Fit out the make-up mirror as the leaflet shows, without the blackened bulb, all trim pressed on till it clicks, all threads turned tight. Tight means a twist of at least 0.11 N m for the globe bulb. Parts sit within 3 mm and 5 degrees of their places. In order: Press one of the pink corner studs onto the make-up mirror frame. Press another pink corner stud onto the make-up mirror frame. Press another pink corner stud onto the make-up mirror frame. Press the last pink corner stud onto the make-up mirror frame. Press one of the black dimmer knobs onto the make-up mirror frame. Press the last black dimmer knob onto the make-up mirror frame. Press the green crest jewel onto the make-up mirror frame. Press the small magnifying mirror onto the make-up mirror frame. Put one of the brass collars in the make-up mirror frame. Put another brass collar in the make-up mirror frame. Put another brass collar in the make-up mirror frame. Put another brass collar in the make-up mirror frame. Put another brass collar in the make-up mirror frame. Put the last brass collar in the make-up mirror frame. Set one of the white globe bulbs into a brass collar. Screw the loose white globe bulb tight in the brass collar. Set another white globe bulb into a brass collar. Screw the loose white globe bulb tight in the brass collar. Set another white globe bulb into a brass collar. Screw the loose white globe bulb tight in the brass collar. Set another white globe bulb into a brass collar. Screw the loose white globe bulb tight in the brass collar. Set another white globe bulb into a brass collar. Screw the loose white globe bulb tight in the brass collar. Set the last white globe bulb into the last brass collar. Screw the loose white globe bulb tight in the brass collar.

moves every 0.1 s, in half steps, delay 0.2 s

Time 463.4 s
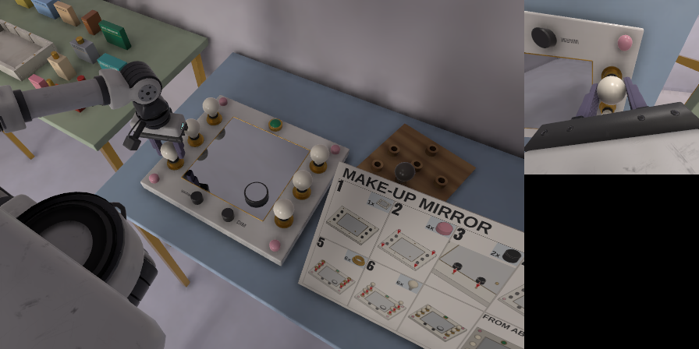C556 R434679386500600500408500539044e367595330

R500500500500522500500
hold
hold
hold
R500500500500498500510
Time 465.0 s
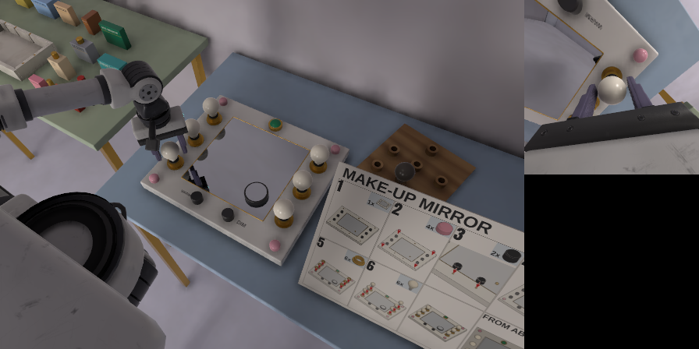C556 R434679386499600499414499448054e368594331

R501500497499386498500e499502498
R500500500499386498500
R498500501500386500500
R500500500500386500500
R502500499502386499500
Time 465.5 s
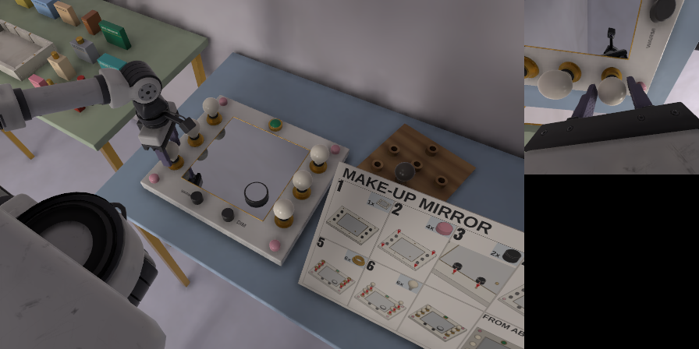C556 R434679386500600499501499400054e368593331

R500500500502386499500e498500497
R500500500500386500500
R500500500500384500500
R500500500502386499500
R500500500502386499500
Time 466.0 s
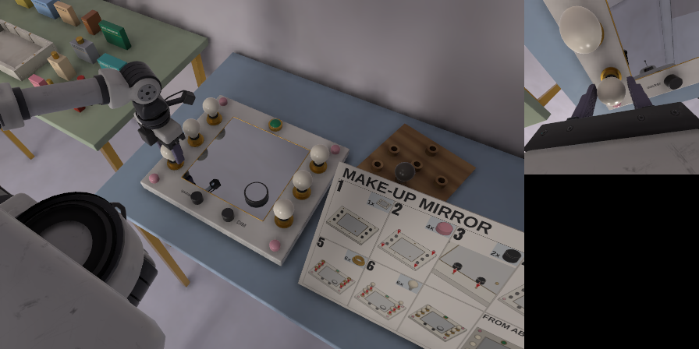C556 R434679386501600500581499442054e368593331

R500500500500386500500
R501500502500386500500
R501500502502386499500
R500500500502390499500
R499500498499408498500e499500498
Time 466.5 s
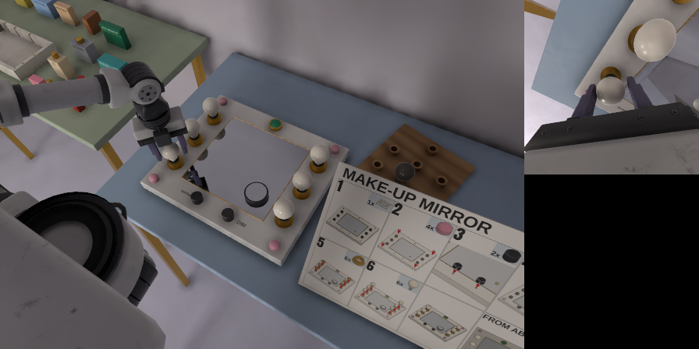C556 R434679386500600501586499551054e369590331

R500500500499432498500
R498500501500462500500
R500500500
hold
hold
